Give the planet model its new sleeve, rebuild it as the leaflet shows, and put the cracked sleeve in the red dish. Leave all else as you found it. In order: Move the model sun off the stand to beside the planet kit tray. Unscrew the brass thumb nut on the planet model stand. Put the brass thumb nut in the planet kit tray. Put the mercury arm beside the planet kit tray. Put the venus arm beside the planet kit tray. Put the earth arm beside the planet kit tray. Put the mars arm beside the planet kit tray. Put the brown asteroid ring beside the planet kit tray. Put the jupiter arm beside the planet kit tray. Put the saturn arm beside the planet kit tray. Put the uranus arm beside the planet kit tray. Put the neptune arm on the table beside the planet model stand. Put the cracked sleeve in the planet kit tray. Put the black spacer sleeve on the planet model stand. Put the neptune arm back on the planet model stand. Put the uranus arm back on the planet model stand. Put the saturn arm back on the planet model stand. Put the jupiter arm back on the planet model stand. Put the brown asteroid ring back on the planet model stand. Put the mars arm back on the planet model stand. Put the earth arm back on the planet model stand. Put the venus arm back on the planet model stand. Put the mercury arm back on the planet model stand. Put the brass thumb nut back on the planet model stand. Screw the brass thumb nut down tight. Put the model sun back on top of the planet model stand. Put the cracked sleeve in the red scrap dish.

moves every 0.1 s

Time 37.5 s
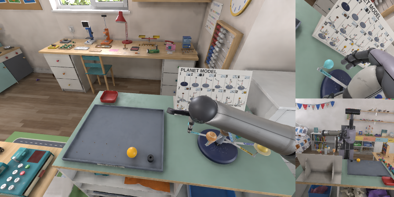C541 R549608330500600500550500587063t513501605i520577606m505577605r491534555e601576269 E492541

R566471508500510500500
R567471508500509499500
R566471508500509499500
R564472507500509499500
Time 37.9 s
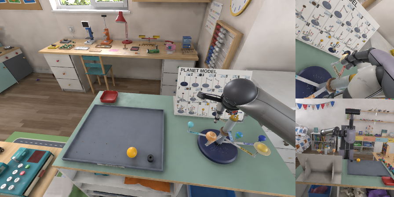C541 R574598333500600500560500580063t513501605i520577606m505577605r491534555e606576258 E492541

R554479506500508500500
R541488505500506500500
R523495503
R510498501500502499500
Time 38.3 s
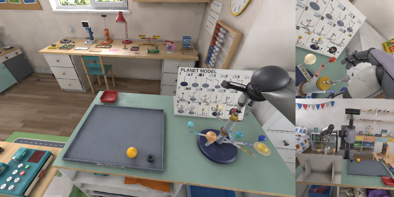C541 R590592335499600500566501575063t513501605i520577606m505577605r491534555e607577254 E492541

hold
hold
hold
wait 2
R498499500
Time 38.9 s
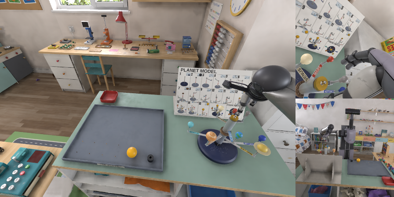C541 R591592335500600500567500575063t513501605i520577606m505577605r491534555e607577254 E492541

R497499500
hold
R498500500
hold
hold
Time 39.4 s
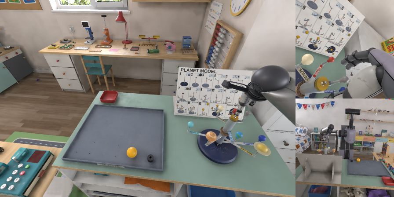C541 R590592335500600500567500575063t513501605i520577606m505577605r491534555e607577255 E492541

R499510500t500508500i499493500m500492500
R499520500t500511500i499490500m500488500
R499528500t500511500i500490500
R499528500t500502500i500500499m500499500
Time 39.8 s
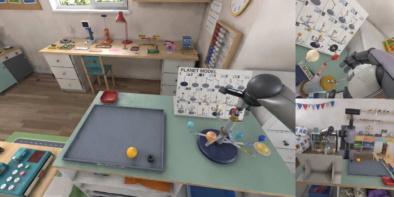C541 R590600335500600500567500575043t513511605i520568606m505567605r491534555e608578253 E492541

R499525500t500508499i500497499m500497499r500500499
R499519499t500499500i500499500m500499500r500500501
R499511499t500505499i500495500m500495499r501500500
Rt500499500i500498500m500499500r500500501
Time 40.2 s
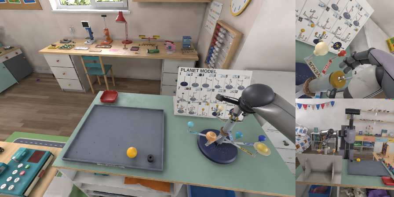C541 R590606335500600500566500575039t513514604i520566605m505565605r492534555e608580251 E492541

Ri500499500
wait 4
R500499500
hold
hold
R500500500500499500500t500505500i500495500m500496500
R500499500500498500500
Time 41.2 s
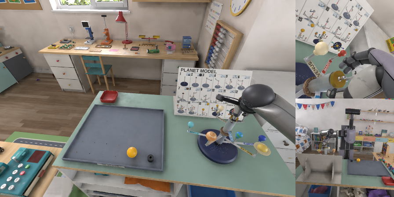C541 R591606335500600500566500575038t513514604i520565605m505565605r491534555e608580251 E492541

R499499500500497500500i500495500m500496500
R499499500500497500500t500504500i500495500m500496500
R499500500500497500500t500504500i500495500m500496500
R499500500500497500500i500495500m500496500
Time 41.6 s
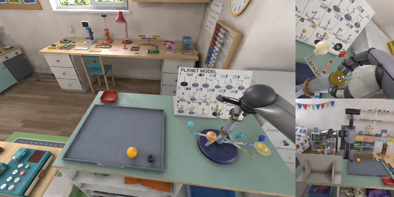C541 R591606335500600500564500577027t513519604i520558605m505559605r491534555e608580250 E492541

R499500501500497500500t499504500i500495500m500496500
R499500501500497500500t499499500i500499500m500496500
R500500500500497500500t500505499i500497499m500498499
R500500500500494500500t501516496i499493498m500494498r500500498
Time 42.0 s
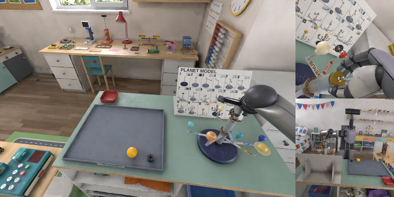C541 R591606335500600500561500579025t513519605i520556606m505556605r491534555e609580250 E492541

R499500500500476500500t503526491i498488496m500490496
R499500500500455501500t502528489i498486495m500488495r500500497
R500499500500441501500t502528489i498485495m500488495
R500499500500436500500t501527490r500500498
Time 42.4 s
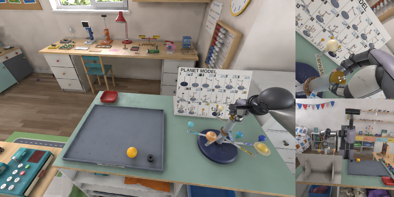C541 R591606335500600499521501598021t515522604i520555605m505556605r491534552e609582244 E492541

R500499500501435500500r500500498
R500499501501435500500r500500498
R500499501501435501500
R500499501501435500500r500501498
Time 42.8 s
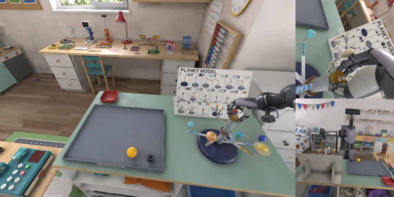C541 R591606335500600499444501583021t515522604i521555605m506556605r491534550e609581246 E492541

R500499501501435500500
R500499501501438500500e486487548
R499499501500457501500t499527490r500501498
R499499501500478501500
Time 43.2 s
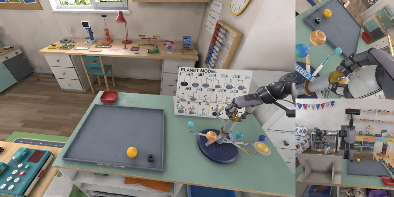C541 R591605335500600500403500525021t516522604i521555605m506556605r491535549e605577260 E492541

hold
hold
hold
R499499501500501499500t498520493i498489496m499490496r500501500
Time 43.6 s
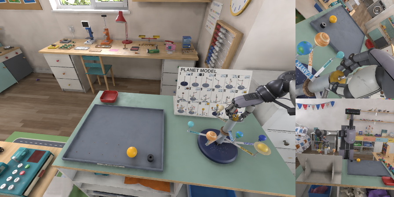C541 R591605335499600500402499519021t515522604i521555605m506556605r491535547e605576262 E492541

R499499501500505499500t499507498i499496499m500497499r500501500
R499499501500521499500t500499500i500501500m500501500r500499500
R499500501499539500500t500498500i500502500m500502500r500499500
R499500500500552500500t500497500i500503500m500503500
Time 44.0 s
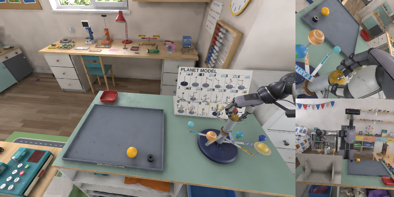C541 R591605335501600500409501541025t515520604i521557606m506557605r491535547e606578257 E492541

R499499499500557501500t501497500i500504500m500504500
R499498499501557500500t499496500i499505500m500504500r500499504
R498498500501557501500m500503500e505506473
R498499500501557500500t498499500i499502500r500498505
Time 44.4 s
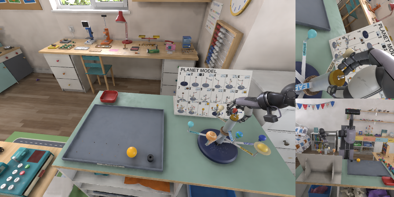C541 R591606335501600500457501590033t514516604i520562606m506561605r491534550e609582245 E492541

R498499500501557501500r500500505
R499499500500557500500r500500504
R499499501501558500500
R499499501501558500500
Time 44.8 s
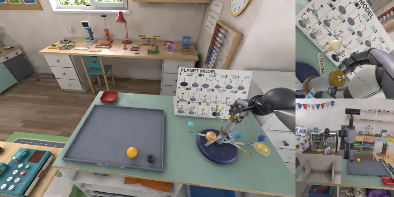C541 R591606335500600499526501597034t513516604i520563606m506562605r491534555e609582244 E492541

R499499501501555500500
R499499500501538500500
R499499500
hold
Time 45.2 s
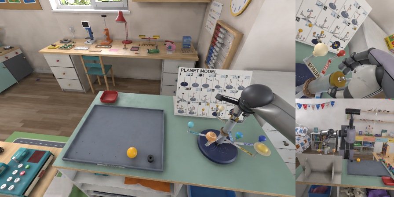C541 R591606335500600501570500572033t513516604i520563606m506562605r491534555e608579251 E492541

hold
hold
Rt499504500i500495500m500496500
R499500500499498500500t499505500i500494500m500495500
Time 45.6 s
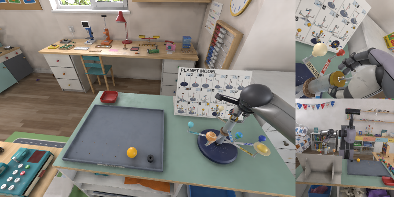C541 R591606335500600500570500571030t513518604i520561606m506561605r491534555e608579252 E492541

Ri500494500
R499500499500497500500t500499500i500494500m500495500
R500499500500497500500t500499500i500494500m500495500
R500499500500493500500t500501500i500499500m499500500
